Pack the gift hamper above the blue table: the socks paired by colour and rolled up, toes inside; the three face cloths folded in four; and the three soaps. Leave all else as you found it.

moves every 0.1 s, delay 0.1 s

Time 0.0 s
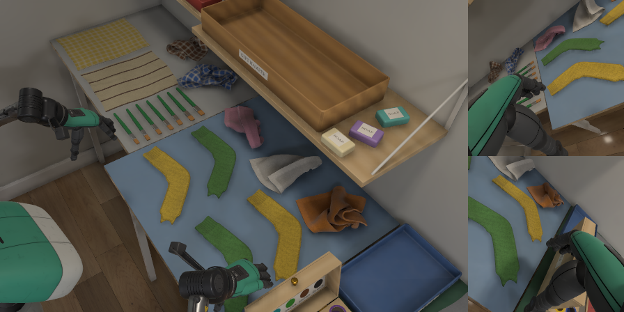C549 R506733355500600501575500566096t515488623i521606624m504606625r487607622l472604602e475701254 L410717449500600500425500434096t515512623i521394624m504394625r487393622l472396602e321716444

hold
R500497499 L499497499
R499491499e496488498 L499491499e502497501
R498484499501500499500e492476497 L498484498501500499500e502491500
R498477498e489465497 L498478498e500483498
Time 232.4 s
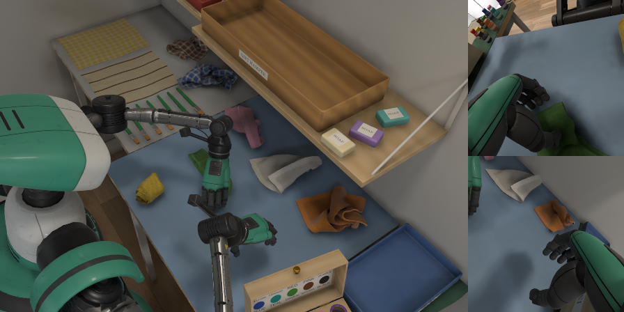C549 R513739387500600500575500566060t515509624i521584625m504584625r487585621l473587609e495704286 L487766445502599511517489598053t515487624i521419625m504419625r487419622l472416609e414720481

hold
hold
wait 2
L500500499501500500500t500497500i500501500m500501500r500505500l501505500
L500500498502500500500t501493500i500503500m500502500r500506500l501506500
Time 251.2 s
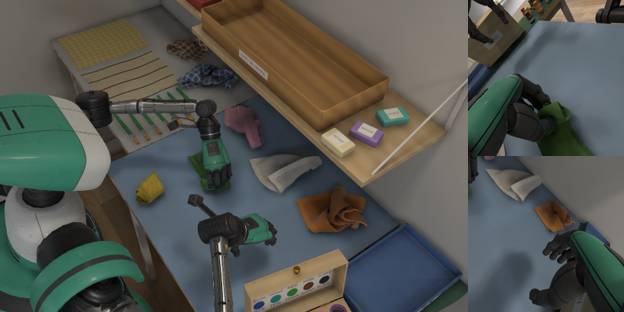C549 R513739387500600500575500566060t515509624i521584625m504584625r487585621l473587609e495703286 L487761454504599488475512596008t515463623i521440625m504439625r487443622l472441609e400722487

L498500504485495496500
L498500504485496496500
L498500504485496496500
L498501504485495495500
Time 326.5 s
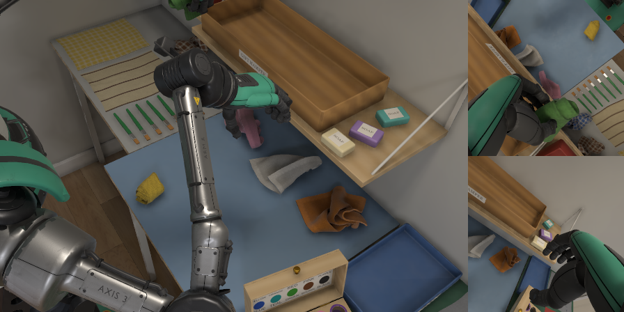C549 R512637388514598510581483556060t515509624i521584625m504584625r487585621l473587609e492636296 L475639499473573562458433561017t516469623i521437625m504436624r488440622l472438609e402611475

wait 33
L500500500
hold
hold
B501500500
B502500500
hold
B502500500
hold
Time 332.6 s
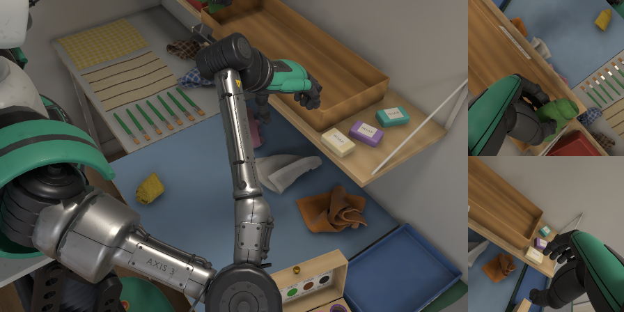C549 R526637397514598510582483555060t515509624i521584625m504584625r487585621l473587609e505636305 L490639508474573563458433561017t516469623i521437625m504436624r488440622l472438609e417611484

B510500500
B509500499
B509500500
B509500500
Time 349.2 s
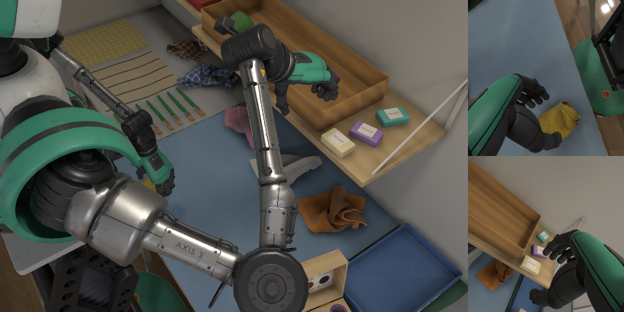C549 R534637403514598510582483555060t515509624i521584625m504584625r487585621l473587609e514636311 L444753444470592524428461558057t515489624i521417625m504417625r488417622l473415610e379663489

L503509503501500501500i500501500
L502509503502500502500t500501500m500501500r500501500
L502509501503500503500
L501510500503500503500r500501500l500501500
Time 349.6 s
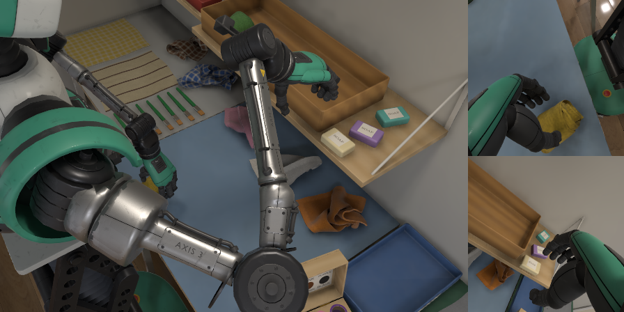C549 R534637403514598510582483555060t515509624i521584625m504584625r487585621l473587609e514636311 L445758445468591525429459557054t515488624i521418625m504418625r488418622l473416610e382665488

L501510499502500502500t500499500i500501500m500501500
L500509500502500502500t500498500i500503500m500503500r500503500
L500508500t500496500i500502500m500501500r500506500l500505500
L499506501501500501500t500498500i500502500m500502500r500502500l500501500
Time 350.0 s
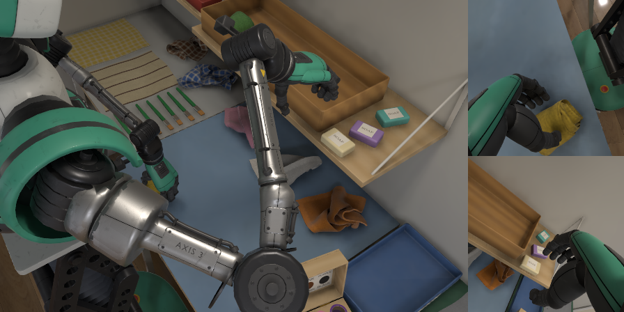C549 R534637403514598510582483555060t515509624i521584625m504584625r487585621l473587609e514636311 L445762445465589528430455556053t515487624i521420625m504419625r488419622l473417610e384667486

L499504501502500502500m500501500r500504500l500504500e506500500
L499501501503500503500t500495500i500503500m500502500r500504500l500505500
L499500502503500504500t500496500i500505500m500505500r500503500l500503500
L498501502503500504500t500496500i500505500m500505500r500504499l500503500
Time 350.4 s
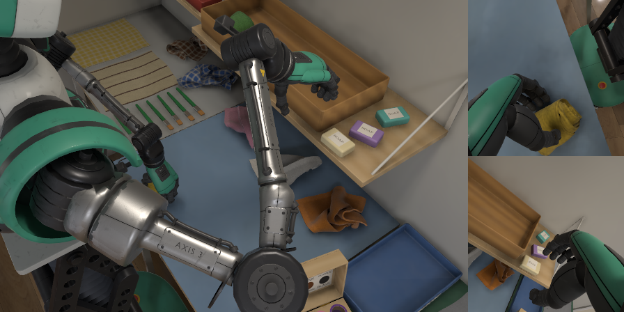C549 R534637403514598510582483555060t515509624i521584625m504584625r487585621l473587609e514636311 L444763446461587531432451554046t515483624i521423625m504422625r488425622l473423610e387668485

L498501502504500504500t500496500i500505500m500505500l500503500
L498501501504500505500t500498500i500501500m500501500r500504500l500505500
L498501501505500506500t500493499i500503499m500502499r500504500l500505500
L498501501505500506500t500493499i500504500r500504500l500504500
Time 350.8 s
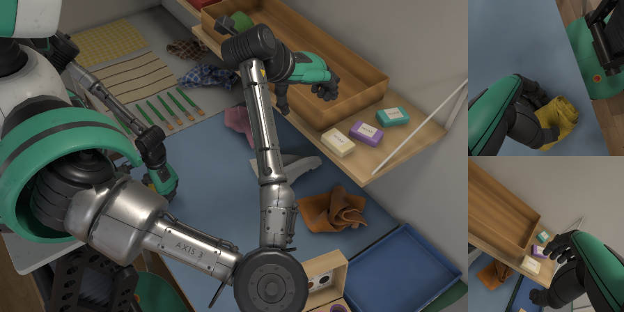C549 R534637403514598510582483555060t515509624i521584625m504584625r487585621l473587609e514636311 L443764447456582535436443551038t515479624i521427625m504427625r488429622l473427610e390670484

L499501502506500507500i500504500m500502500
L499501502506500507500t500496499m500502500r500502500l500502500
L499501501504500505500t500496499i500503499m500503500r500502500l500503500
Lr500503500
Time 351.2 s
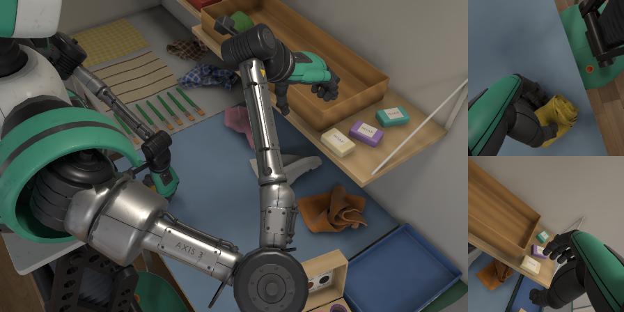C549 R534637403514598510582483555060t515509624i521584625m504584625r487585621l473587609e514636311 L443764447448575542442433546028t515473623i521431625m504430625r488433621l473431610e394671482

Lt500497500
hold
Li500502500m500501500l500501500
L500500500t500497500r500501500l500502500
Li500502500m500501500
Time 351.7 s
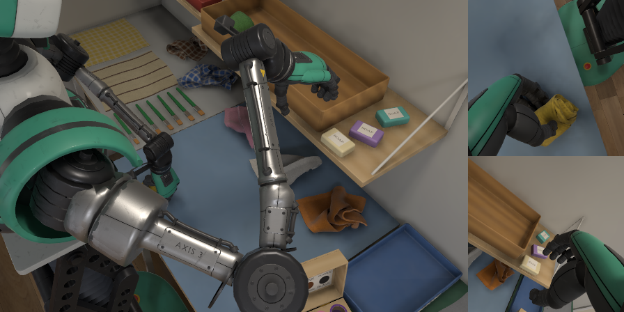C549 R534637403514598510582483555060t515509624i521584625m504584625r487585621l473587609e514636311 L442764447447574542442433546023t515471623i521434625m504432624r488435621l473433610e395671482

Li500502500m500502500r500502500
Lt500497499i500503500l500502500
Lm500502500r500502500
Lt500496499
hold
Lm500501500r500501500l500501500
Li500502499
Lm500502500r500501500
Li500502500
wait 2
L500498500t500496500i500503500r500501500l500501500
L500495500
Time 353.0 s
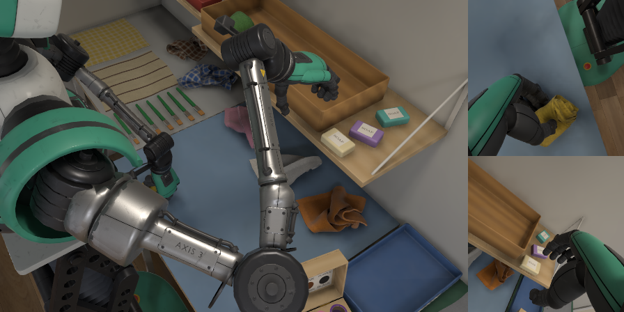C549 R534637403514598510582483555060t515509624i521584625m504584625r487585621l473587609e514636311 L442764447447574542442433546018t515469623i521436625m504435625r488439621l473437610e395671482

L500490500t500495499i500503499m500502500r500502500l500501500
L500485500t500495499i500504499m500503500r500502500l500502500
L500480501t500495499
L502476501t500495499
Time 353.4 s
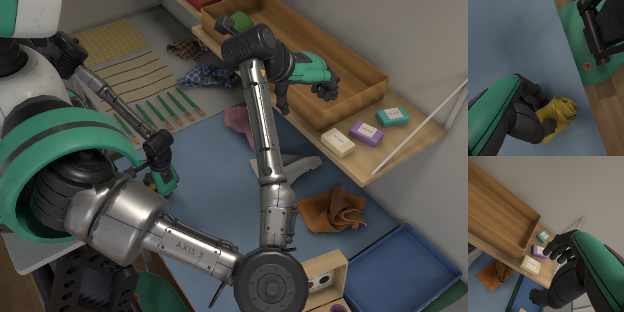C549 R534637403514598510582483555060t515509624i521584625m504584625r487585621l473587609e514636311 L442760447447574542442433546016t515468624i521437625m504436625r488441622l473439610e394670483

L505470504r500501500l500501500
L509463506t500494498i500504499m500502499r500502500
L512458508
L515455510
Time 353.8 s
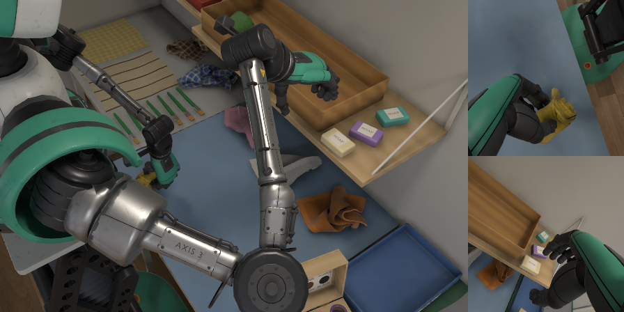C549 R534637403514598510582483555060t515509624i521584625m504584625r487585621l473587609e514636311 L444748449448574542442433546016t515468624i521438625m504437625r488442622l473440610e393666487

L516453511
L516452511e510482510
L515453511501501501500
L515454511502503501500
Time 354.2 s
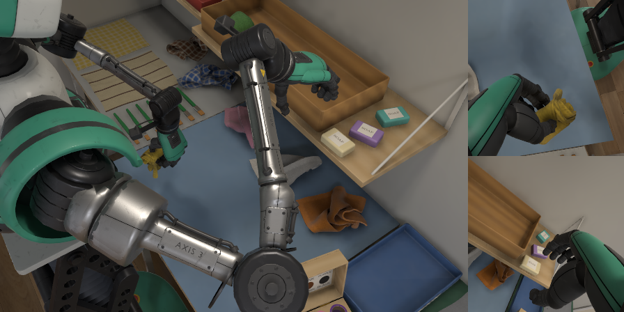C549 R534637403514598510582483555060t515509624i521584625m504584625r487585621l473587609e514636311 L452725454448574542442433546015t515468624i521438625m504437625r488443622l473440610e396657492

L514454510502505501500
L514453509502506500500
L513451509502506500500
L513451510502506501500
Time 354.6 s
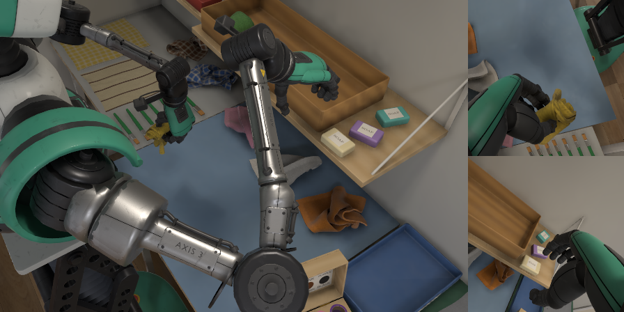C549 R534637403514598510582483555060t515509624i521584625m504584625r487585621l473587609e514636311 L458706458451573548446432549015t516468624i521438625m504437625r488443622l473440610e401651495

L514451511502506501500e516478505
L515451511502506501500e517469507
L515452512502506501500e517458508
L515454513502507501500e514455507
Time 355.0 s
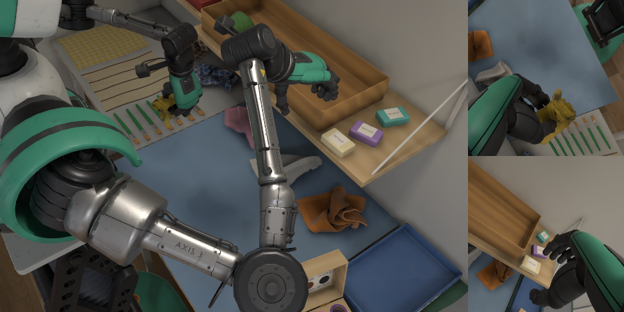C549 R534637403514598510582483555060t515509624i521584625m504584625r487585621l473587609e514636311 L463687462455572553450430552015t516468624i521438625m504437625r488443622l473440610e406643497

L516456513502506500500e513457503
L517459513502506500500e512458500
L518462514502506500500e510463499
L520465515501505500500e510471496
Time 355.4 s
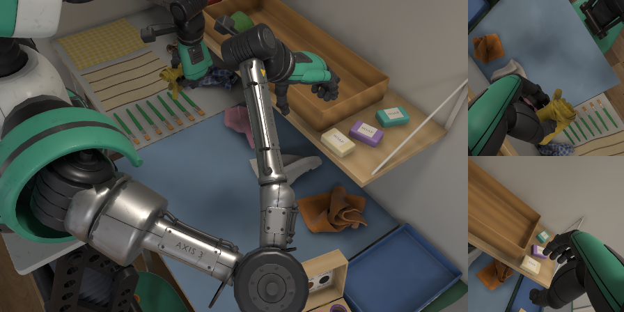C549 R534636403514598510582483555060t515509624i521584625m504584625r487585621l473587609e514636311 L471666468461570560456429554015t516468624i521438625m504437625r488443622l473440610e412621498

L522466517e511472494
L525466518501501500500e514477492
L528467520501500500500e515476490
L530471521e518475487
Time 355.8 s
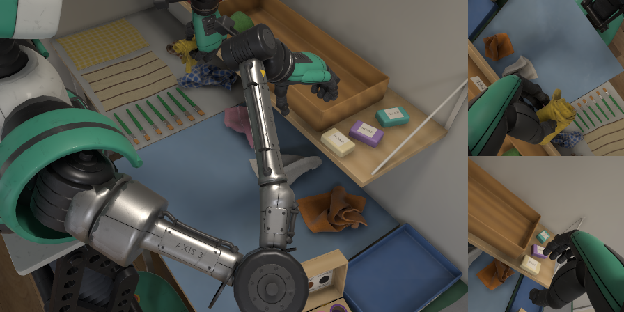C549 R534636403514598510582483555060t515509624i521584625m504584625r487585621l473587609e514636311 L480652476463569562458428555015t516468624i521438625m504437625r488443622l473440610e417610495

L531476522e519481486
L531481521e521489485
L530490521502500500500
L530497520503500501500
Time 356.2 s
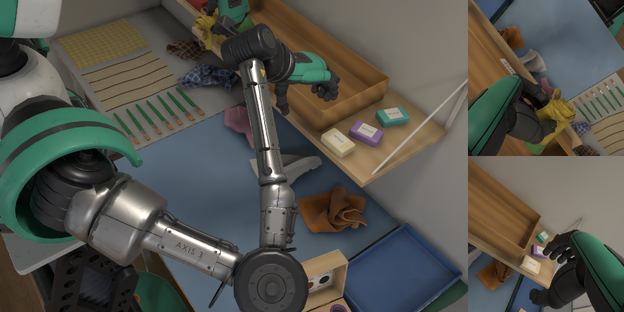C549 R534637403514598510582483555060t515509624i521584625m504584625r487585621l473587609e514636311 L493642485462569561458428555015t516468624i521438625m504437625r488443622l473440610e426605489

L533503521504500502500
L534506521504501502500
L532509519505501502500
L528510516505500502500
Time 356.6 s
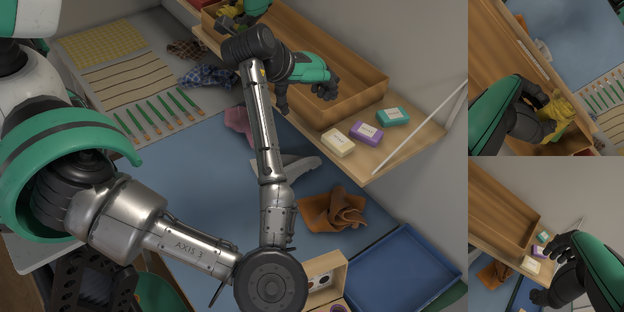C549 R534637403514598510582483555060t515509624i521584625m504584625r487585621l473587609e514636311 L507644494460565564460425552015t516468624i521438625m504437625r488443622l473440610e439606477

L520512512505500502500
L512515507504501503500
L506520504504501503500
L504523502504500503500
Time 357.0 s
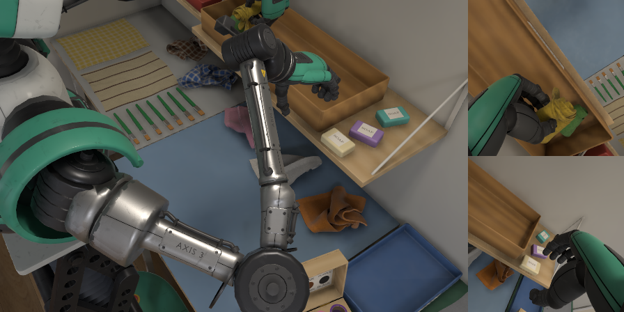C549 R535637403514598510582483555060t515509624i521584625m504584625r487585621l473587609e514636311 L514649498457560568463420548015t516468624i521438625m504437625r488443622l473440610e448609467

L502524502503500503500
L502521501502500502500
L501518500
L500514500
